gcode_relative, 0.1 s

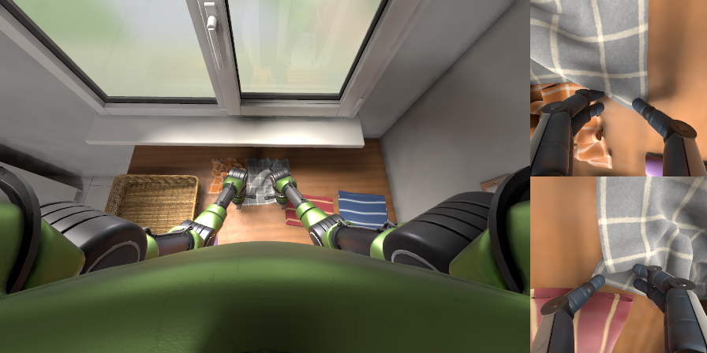R 364 -81 22, 18 0 -98, 96 22 17, 38, tips 0 -28 145, 12 28 147, -12 28 147. L 365 126 21, 17 0 -99, -97 15 -17, 38, tips 0 28 145, 12 -28 147, -12 -27 147. Base. Head 0 69. Camera 87 -1 1054, 36 0 -93, 0 -100 0

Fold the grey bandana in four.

T1 G91 G1 X-2.2 Y0.5 Z0.2 A-0.1 B0.1 C0.4 S48.4
T1 M100 (thumb) 0.0 -1.5 0.2
T2 G91 G1 X-1.9 Y3.3 Z0.2 A0.1 B0.0 C-0.2 S48.5
